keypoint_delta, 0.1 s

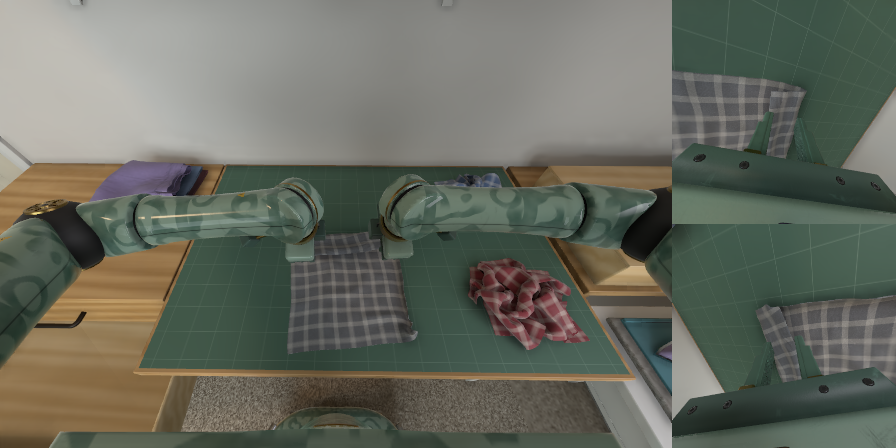R 106 457 316, -2 93 37, 4 38 -93, 30. L -66 458 311, -1 93 37, -4 -37 93, 30. Base. Head 0 52. Camera 1323, 0 79 62, 100 0 0

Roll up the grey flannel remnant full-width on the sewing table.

R500499499500501500500501500 L500499499 B472500500 E500500
